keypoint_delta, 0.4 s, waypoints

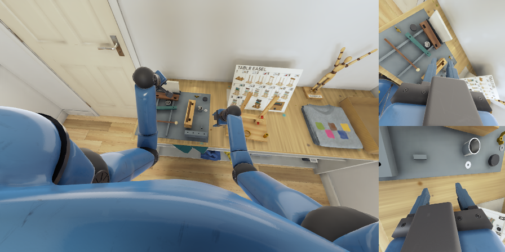R 175 798 485, -25 91 33, -2 -35 94, 66. L -144 517 528, 7 77 64, 75 -46 47, 27. Base. Camera 1593, 0 88 48, 100 0 0

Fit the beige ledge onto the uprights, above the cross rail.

R436492497577502537514488516 L500500500 B500500500
